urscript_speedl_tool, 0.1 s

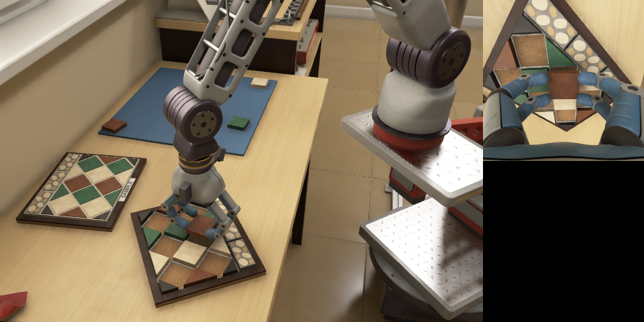R -78 630 653, 1 100 1, 90 0 -43, 40, tips 18 -28 131, 18 28 131, -18 28 130, -18 -28 130. Base. Camera 670, 0 59 81, 100 0 0

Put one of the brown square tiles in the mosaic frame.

speedl(in_tool([-0.005, 0.001, 0.008, -0.04, -0.02, -0.05]), a=5)
rq_move(204)
set_thumb([0.000, 0.000, 0.000])
set_index([0.000, 0.000, 0.000])
set_middle([0.000, 0.000, 0.000])
set_ring([0.000, 0.000, 0.000])
set_base([0.000, 0.000, 0.00])
